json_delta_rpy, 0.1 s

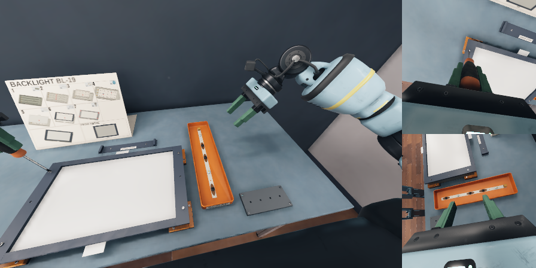R 520 -190 216, 1 65 -76, 100 0 1, 62. L 521 485 200, 1 -2 -100, 5 -100 2, 29. Base. Head -10 45. Camera 181 -15 493, 70 -13 -70, -18 -98 0

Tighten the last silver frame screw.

{"left": {"position": {"x": 1.0, "y": -0.2, "z": 0.0}, "rotation": {"roll": 0.0, "pitch": 0.1, "yaw": -12.5}, "grip": 0.00}}
